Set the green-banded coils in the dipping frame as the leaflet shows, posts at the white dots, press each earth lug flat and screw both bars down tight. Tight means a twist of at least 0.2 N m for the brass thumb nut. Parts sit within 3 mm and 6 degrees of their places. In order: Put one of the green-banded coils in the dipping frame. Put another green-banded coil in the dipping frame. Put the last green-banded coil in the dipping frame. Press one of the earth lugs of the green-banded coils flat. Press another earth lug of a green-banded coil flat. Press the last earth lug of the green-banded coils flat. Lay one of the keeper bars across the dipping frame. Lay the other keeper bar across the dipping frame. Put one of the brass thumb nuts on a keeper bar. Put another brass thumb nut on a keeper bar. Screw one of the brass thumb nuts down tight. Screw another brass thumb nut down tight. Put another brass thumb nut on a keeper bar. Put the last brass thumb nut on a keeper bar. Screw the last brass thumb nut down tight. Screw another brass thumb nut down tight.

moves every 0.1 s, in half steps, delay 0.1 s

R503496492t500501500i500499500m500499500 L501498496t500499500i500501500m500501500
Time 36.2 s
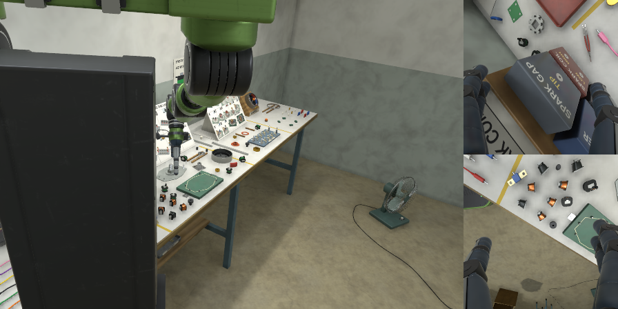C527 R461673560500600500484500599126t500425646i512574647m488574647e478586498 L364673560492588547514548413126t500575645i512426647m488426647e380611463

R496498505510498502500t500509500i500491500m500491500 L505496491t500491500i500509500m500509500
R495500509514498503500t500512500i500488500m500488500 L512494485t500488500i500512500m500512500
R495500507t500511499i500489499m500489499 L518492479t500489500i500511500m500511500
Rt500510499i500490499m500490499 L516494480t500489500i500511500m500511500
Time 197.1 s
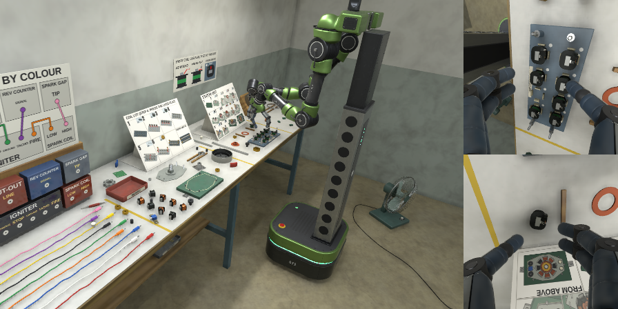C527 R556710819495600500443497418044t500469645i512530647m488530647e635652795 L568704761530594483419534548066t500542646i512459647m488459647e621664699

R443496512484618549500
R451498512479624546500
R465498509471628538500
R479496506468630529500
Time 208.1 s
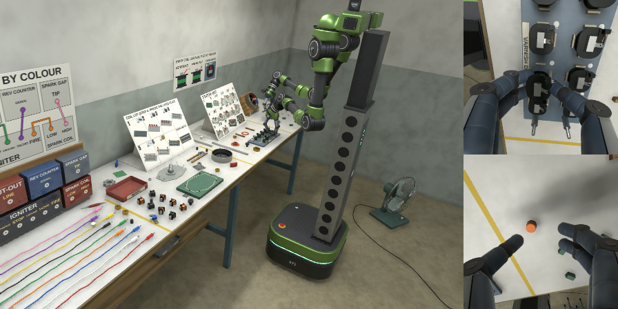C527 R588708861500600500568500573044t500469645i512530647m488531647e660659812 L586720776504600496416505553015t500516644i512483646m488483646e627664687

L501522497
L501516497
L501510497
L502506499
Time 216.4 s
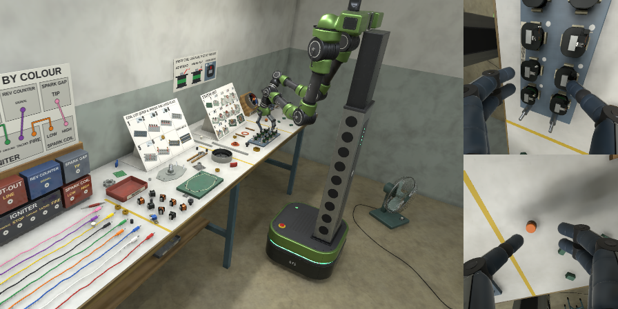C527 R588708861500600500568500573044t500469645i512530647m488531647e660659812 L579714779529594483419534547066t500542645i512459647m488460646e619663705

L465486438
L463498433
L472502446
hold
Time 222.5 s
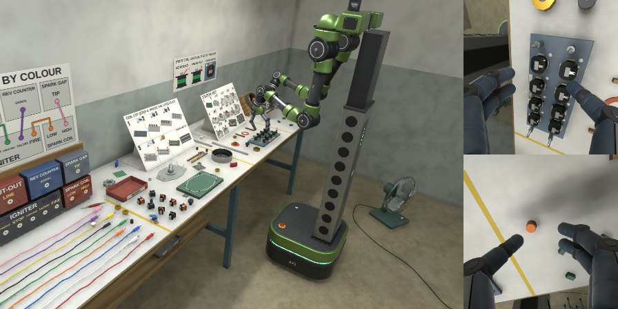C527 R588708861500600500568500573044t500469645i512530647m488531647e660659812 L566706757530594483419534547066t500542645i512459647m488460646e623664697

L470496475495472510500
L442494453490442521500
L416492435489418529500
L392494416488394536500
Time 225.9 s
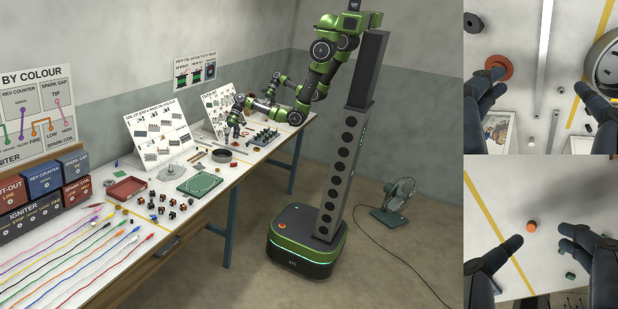C527 R588708861500600500568500573044t500469645i512530647m488531647e660659812 L521715723500600500450500413085t500551646i512449647m488450647e608663702

L502528499t500488488i500511490m500513487
L499530498t500488486i500512485m500512487
L499530498498500501500t500489490i500511488m500511491
L501532497t500489495i500510494m500510496
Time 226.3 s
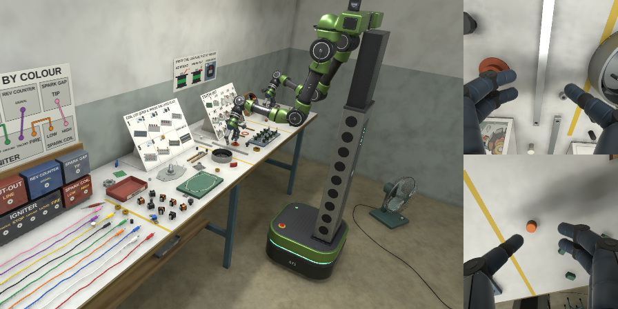C527 R588708861500600500568500573044t500469645i512530647m488531647e660659812 L521719723500600500450500413053t500536634i512465637m488467635e608663702

L502534499t500490498i500510498m500509498
L502538499t500494500i500505500m500505500
L502540499t500496500i500505500m500504500
L502538499t500498499i500502499
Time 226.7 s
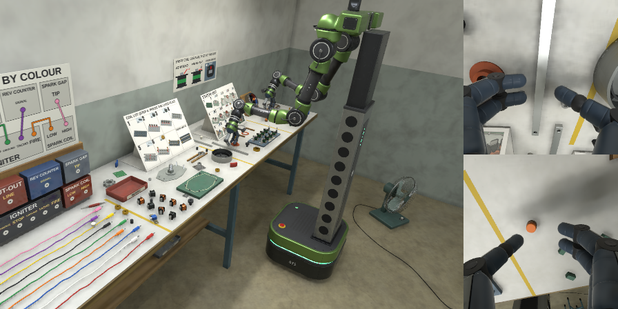C527 R588708861500600500568500573044t500469645i512530647m488531647e660659812 L520725723500600499450500413030t500524629i512476631m488477630e608662703

L501536497t500499500i500503500
L501526497t500497499i500502499m500502499
L501518497t500500501i500500501m500501500
L502510499i500501500
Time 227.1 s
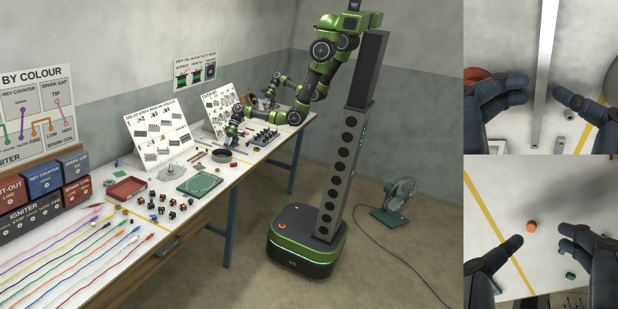C527 R588708861500600500568500573044t500469645i512530647m488531647e660659812 L520731723500600499450499413025t500522629i512479630m488479630e607662703

hold
hold
hold
L502502499t500496500i500504500m500504500
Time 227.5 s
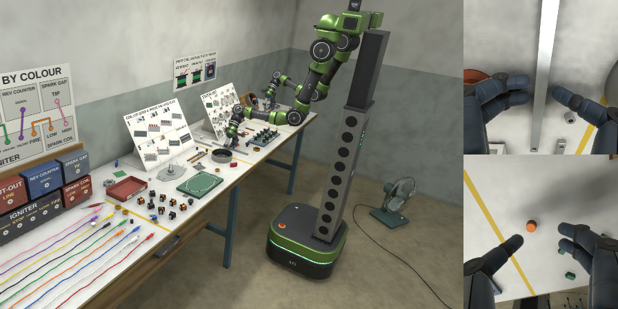C527 R588708861500600500568500573044t500469645i512530647m488531647e660659812 L520731723499600499450499413024t500521629i512480630m488480631e607662703

Li500505500m500505500
Lt500496500i500505500m500505500
Lt500496501i500505500m500505500
Lt500496501i500505500m500505500
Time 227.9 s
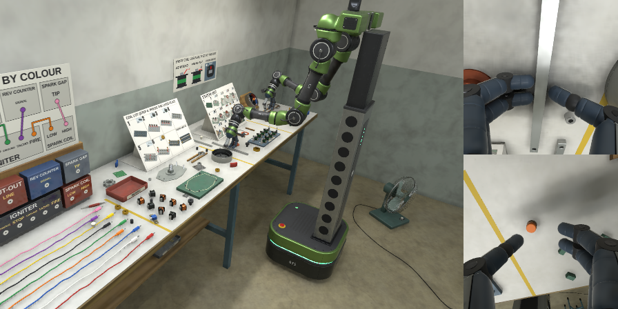C527 R588708861500600500568500573044t500469645i512530647m488531647e660659812 L520732723500600499450499413015t500517629i512485630m488485631e607662703

Lt500496501i500505500m500505500
Lt500501500i500500499m500501499
Lt500496497i500503497m500503497
L502498499t500491494i500506496m500506496
L502494499t500489493i500508496m500509496
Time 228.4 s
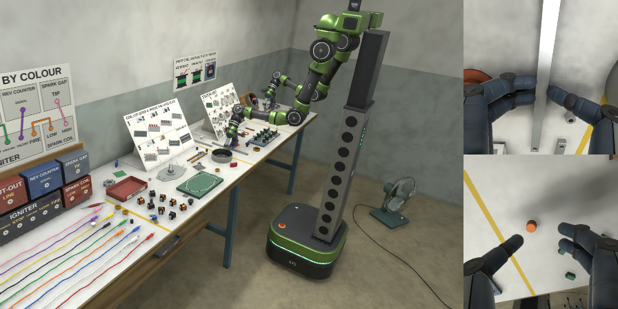C527 R588708861500600500568500573044t500469645i512530647m488531647e660659812 L520732723500600499450499413011t500515629i512487630m488487630e607662703

L502486499t500490494m500508496
L502478499i500508496m500509495
L502470499t500493497i500508496
L502458499
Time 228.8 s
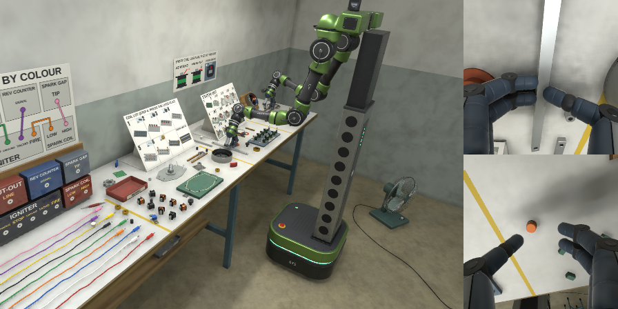C527 R588708861500600500568500573044t500469645i512530647m488531647e660659812 L520730723500600499450499413006t500511626i512489629m488489630e607662703

L502444499t500492496m500508496
L502432499
L502422499
L502422499t500490494i500507497
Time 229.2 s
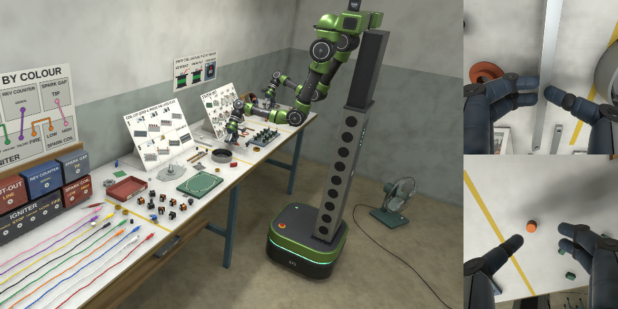C527 R588708861500600500568500573044t500469645i512530647m488531647e660659812 L520723723500600500450499413005t500512628i512490629m488490629e608663703

L501434497
L501450497
L501470497
hold
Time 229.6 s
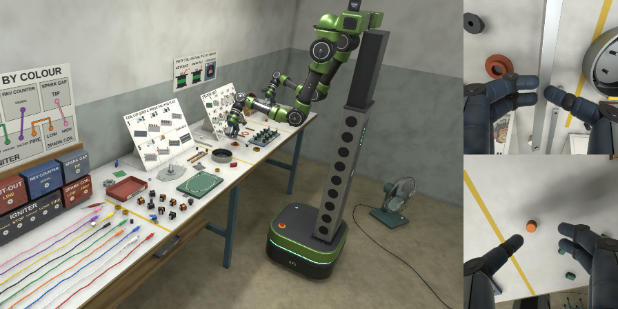C527 R588708861500600500568500573044t500469645i512530647m488531647e660659812 L521712723500600500450499413005t500512628i512490630m488490630e608663703

hold
hold
hold
L510494509500506500500
L520490520503516501500
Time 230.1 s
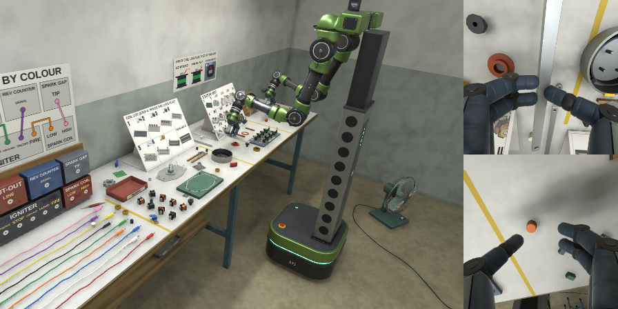C527 R588708861500600500568500573044t500469645i512530647m488531647e660659812 L521710723500600500450499413005t500512628i512490630m488490630e608662703

L540486539504534505500
L557480556505550509500
L576478572505564513500
L586476584504574516500
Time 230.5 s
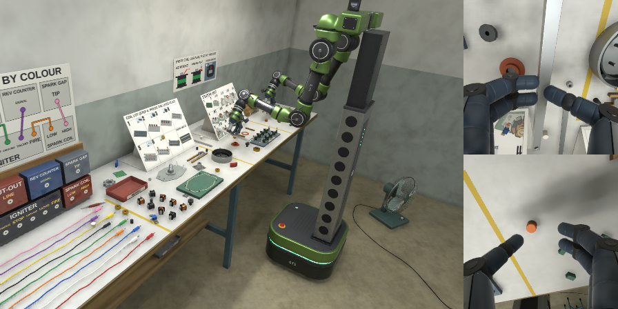C527 R588708861500600500568500573044t500469645i512530647m488531647e660659812 L526708729497600501435499424005t500512628i512490630m488490630e616664700

L592480590504578516500
L595484591502582516500
L594490593500582517500
L596496593500582517500
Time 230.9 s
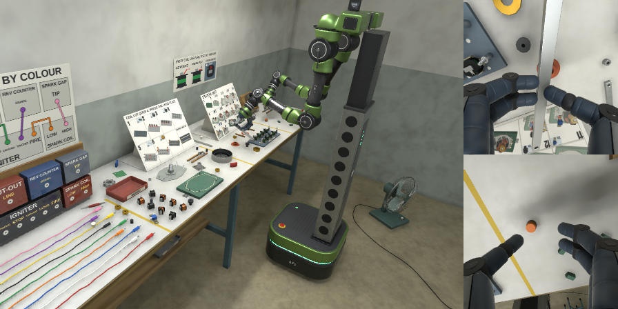C527 R588708861500600500568500573044t500469645i512530647m488531647e660659812 L538706742491599504413494452005t500512628i512490630m488490630e625664694

L594502593499582520500
L596506593499582520500
L596510593497582520500
L595516591495580521500
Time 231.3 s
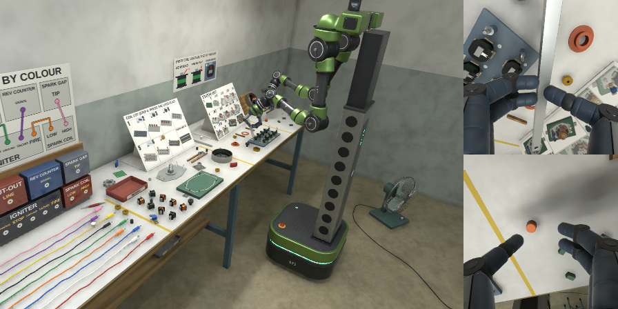C527 R588708861500600500568500573044t500469645i512530647m488531647e660659812 L552706756483598508402484493005t500512628i512490630m488490630e632663685

L589518585492574520500
L577520576494566519500
L560516559495552515500
L542512540497536510500
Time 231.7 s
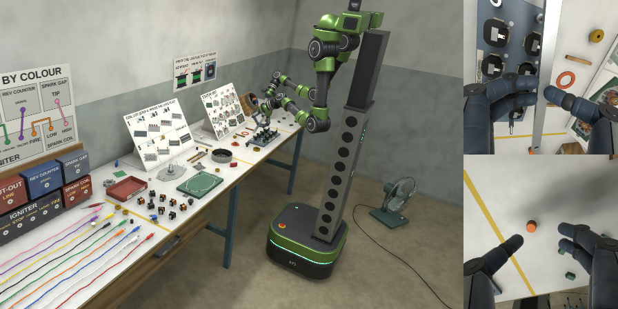C527 R588708861500600500568500573044t500469645i512530647m488531647e660659812 L566708770477596512409474533005t500512628i512490630m488490630e632663679

L525508523
L512504510501510502500
hold
hold
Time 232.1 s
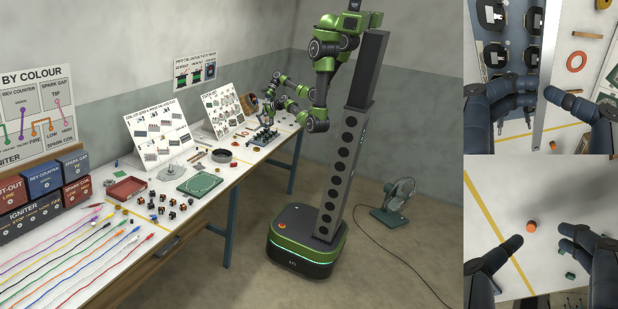C527 R588708861500600500568500573044t500469645i512530647m488531647e660659812 L571710776474596515417471548005t500512628i512490630m488490630e631662678

L502498499
hold
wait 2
L501502497
L501508497
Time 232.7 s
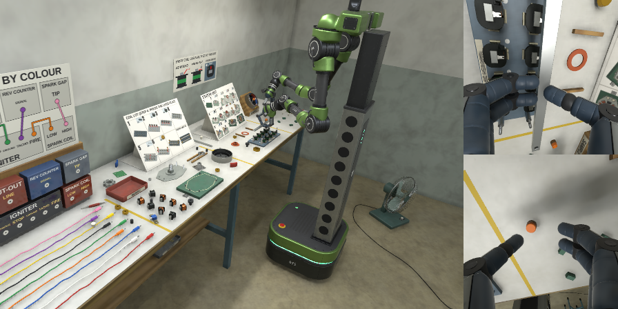C527 R588708861500600500568500573044t500469645i512530647m488531647e660659812 L571710776475596515417471548005t500512628i512490630m488490630e631662678

L501516497
L503522497497500499500
L503526497
L503528497
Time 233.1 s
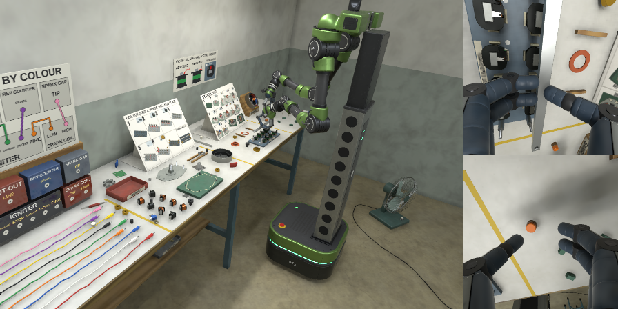C527 R588708861500600500568500573044t500469645i512530647m488531647e660659812 L571713776475596514417471548005t500512628i512490630m488490630e631662678

L503526497
L503524497
L502518499
L502514499
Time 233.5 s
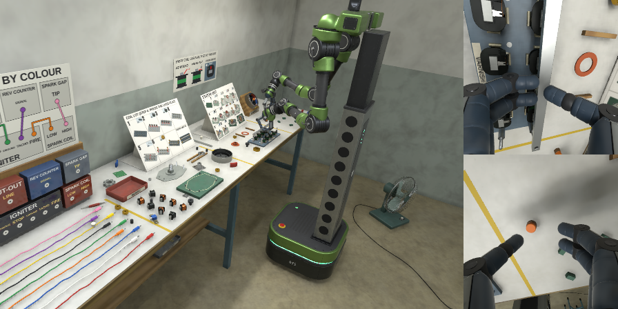C527 R588708861500600500568500573044t500469645i512530647m488531647e660659812 L571717775475596514417472548005t500512628i512490630m488490630e631662679

L502510499
hold
L501502497
hold
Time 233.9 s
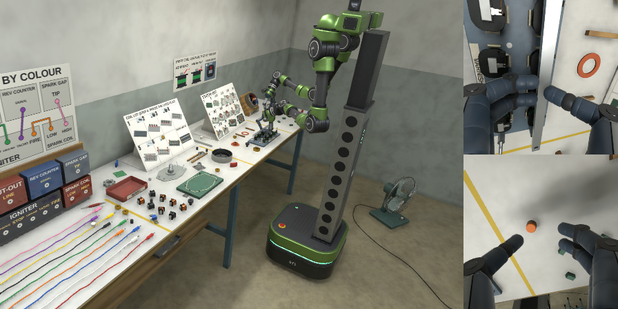C527 R588708861500600500568500573044t500469645i512530647m488531647e660659812 L571718776475596514417472548005t500512628i512490630m488490630e630663679

hold
L502502499499500498500
L502506499499500496500
L500510500494500489500
L500514500489500483500
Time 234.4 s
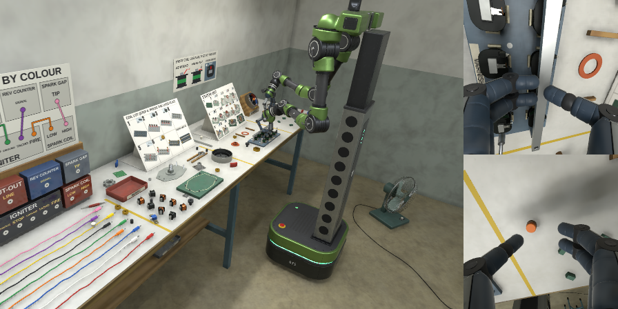C527 R588708861500600500568500573044t500469645i512530647m488531647e660659812 L571719775477596513417474549005t500512628i512490630m488490630e630663679

L500512500489500481500
L500510500489500483500
L500504500493500488500
hold
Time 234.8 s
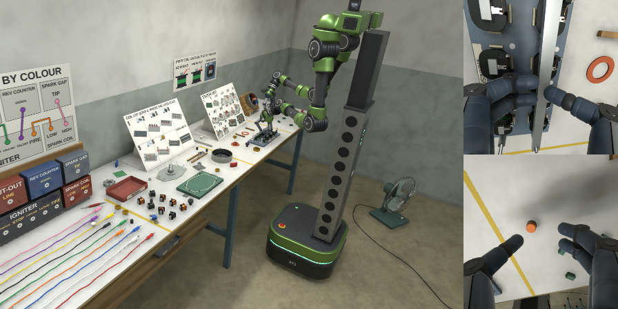C527 R588708861500600500568500573044t500469645i512530647m488531647e660659812 L571721776486599508415484550005t500512628i512490630m488490630e629663683

hold
hold
hold
L501498497t500493496i500506497m500506497
Lt500497499i500502499m500502499
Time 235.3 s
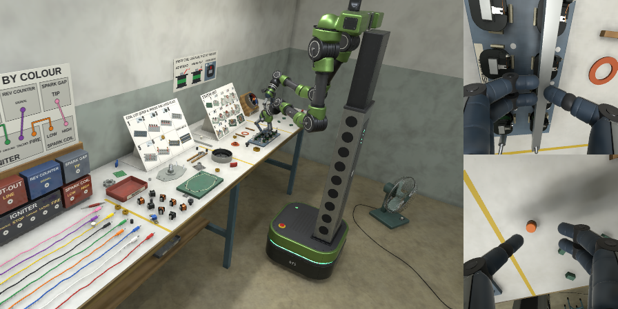C527 R588708861500600500568500573044t500469645i512530647m488531647e660659812 L571721776488599507414486550005t500512628i512490630m488490630e629663684

Lt500501500i500499500m500499500
Lt500502500i500497500m500497500
Lt500504500i500496500m500496500
L501496497t500507500i500493500m500493500
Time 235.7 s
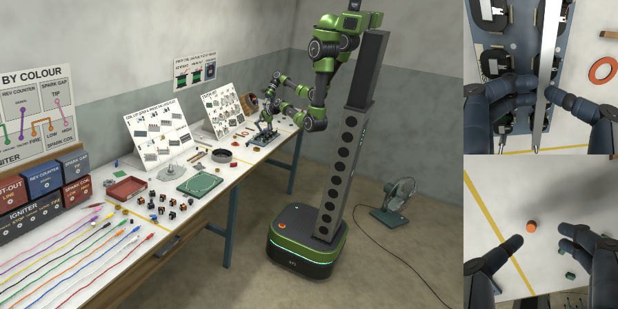C527 R588708861500600500568500573044t500469645i512530647m488531647e660659812 L571721775488599507414486550008t500513628i512488630m488488630e629663684

L502494499t500505501i500494501m500494501
L502488499t500504501i500495501m500495501
L502474499
L499458498
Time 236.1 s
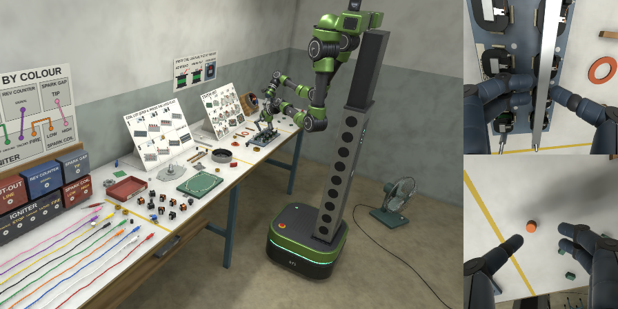C527 R588708861500600500568500573044t500469645i512530647m488531647e660659812 L571720775488599507414486550021t500519629i512482630m488482630e629663684

L492442495500496500500
L480430486500490500500
L454430472501476497500
L427436457502460495500
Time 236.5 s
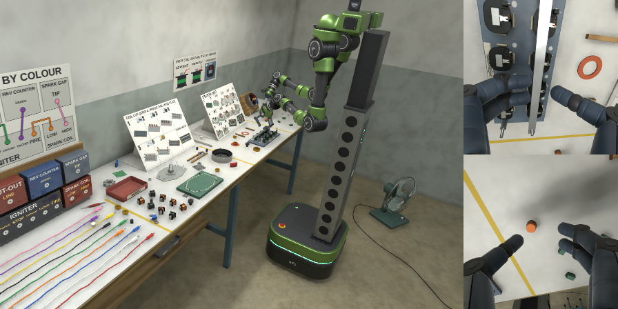C527 R588708861500600500568500573044t500469645i512530647m488531647e660659812 L570712775488599507413486547022t500520629i512481631m488481631e629663684

L393452439504442492500
L369464427505428490500
L352478416505420490500
L344486410503414490500
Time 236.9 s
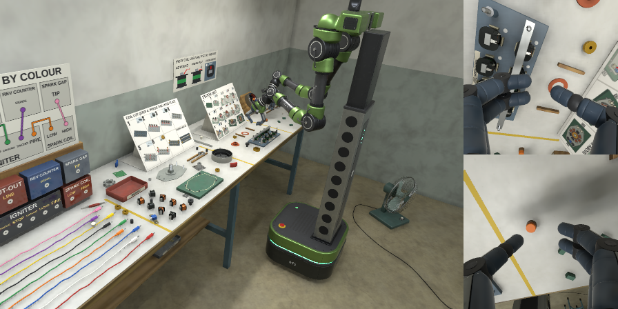C527 R588708861500600500568500573044t500469645i512530647m488531647e660659812 L554704766491599506402490519022t500520629i512481631m488481631e628664690

L341494409501414491500
L339500410501412491500
L341506409499412492500
L340510407499412492500
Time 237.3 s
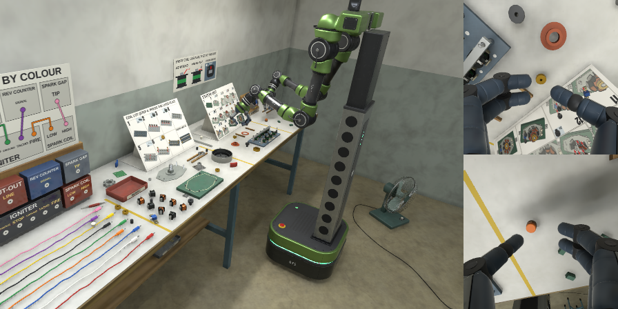C527 R588708861500600500568500573044t500469645i512530647m488531647e660659812 L529703752494600504404496474022t500520629i512481631m488481631e618664700

L341516409497414492500
L344522410497414492500
L352524416496420495500
L367524423496428495500
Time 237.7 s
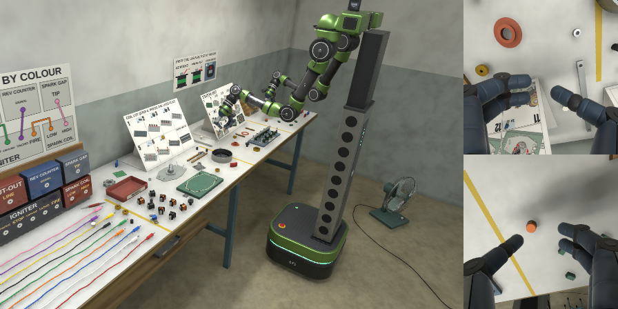C527 R588708861500600500568500573044t500469645i512530647m488531647e660659812 L505706739498600502425500434022t500520629i512481631m488481631e599660709

L397520440497444497500
L428514456497460499500
L461506474498476501500
hold
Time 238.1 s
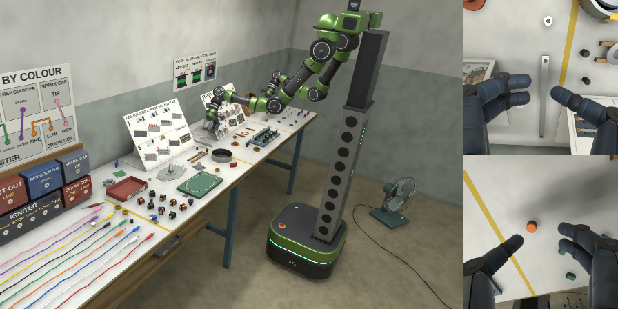C527 R587708861500600500568500573044t500469645i512530647m488531647e660659812 L488710729500600500449500414022t500520629i512481631m488481631e578650713

hold
L499498498
hold
hold
hold
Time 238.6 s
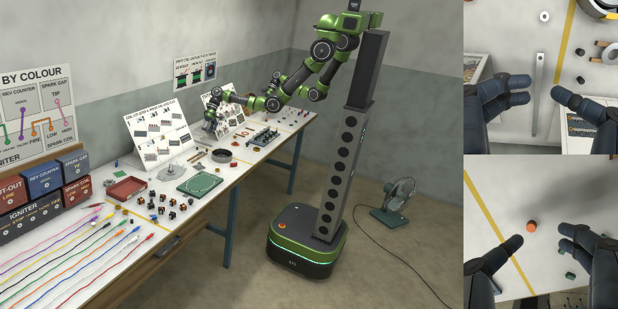C527 R588708861500600500568500573044t500469645i512530647m488531647e660659812 L487710728500600500451500413022t500520629i512481631m488481631e577649713

hold
hold
L503498501
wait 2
Rt500497501i500503501m500502501
Rt500487503i500513503m500512503
Rt500474504i500528503m500527503
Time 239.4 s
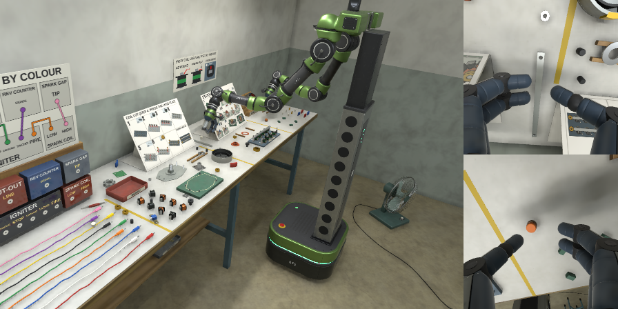C527 R588708861500600500568500573045t500468645i512531647m488531647e660659812 L487710729500600500451500413022t500520629i512481631m488481631e577649713

Rt500467500i500532500m500532500
Rt500471497i500530497m500530497
Rt500481496m500519496
hold
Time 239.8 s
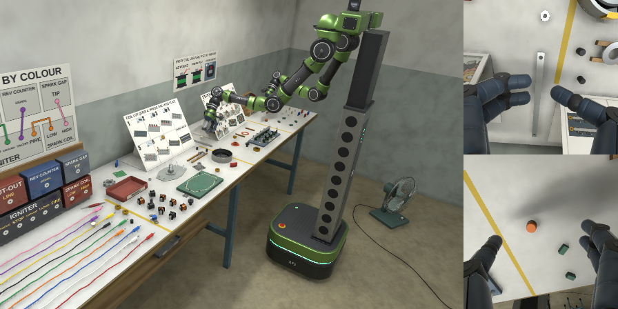C527 R588708861500600500568500573112t500435648i512564649m488564649e660659812 L487710729500600500451500413022t500520629i512481631m488481631e577649713

Rt500496499m500504499
hold
R505494502502496499500t500509500i500493499m500491500 L505496492500502500500
R512484510508488497500t500513500i500489499m500488500 L510490481500506500500
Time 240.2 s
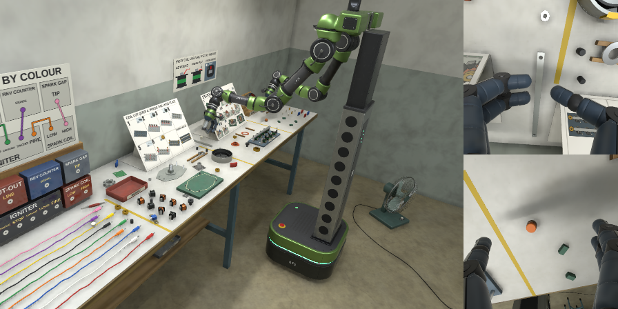C527 R588708861500600500568500574126t500427646i512571647m488571647e660659812 L487710729500600500451500413022t500520629i512481631m488481631e577649713

R520474520511480496500t500511500i500490500m500489500 L518482462500514500500
R526464529517472494500t500511500i500489500m500489500 L524472438500524500500
R528462530517470494500t500511500i500489500m500489500 L534466413500536500500
R526466529517472494500t500511500i500489500m500489500 L542462389500546500500
